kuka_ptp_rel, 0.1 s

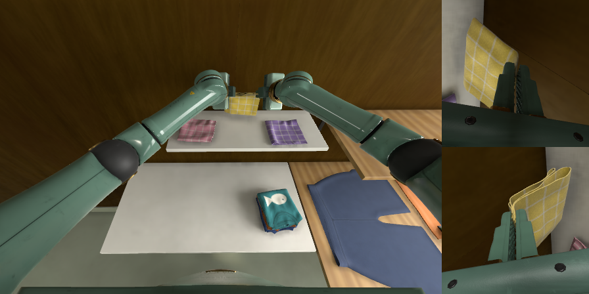R joints 66 29 -66 77 51 -52 -31, 685 -144 1300, 80 26 -54, -56 0 -83, 4. L joints 63 0 -54 59 34 -62 -29, 688 -24 1299, 80 -25 -55, 57 -1 82, 5. Torso joints 621. Base. Head 0 48. Camera 92 0 1658, 67 0 -74, 0 -100 0

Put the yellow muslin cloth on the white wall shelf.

R: PTP_REL {A1 -0.17, A2 -0.48, A3 -0.11, A4 -1.05, A5 -0.30, A6 0.82, A7 -0.52}
R: GRIP(0.0)
L: PTP_REL {A1 0.11, A2 -0.34, A3 -0.23, A4 -1.36, A5 -0.29, A6 1.27, A7 -0.47}
L: GRIP(0.0)
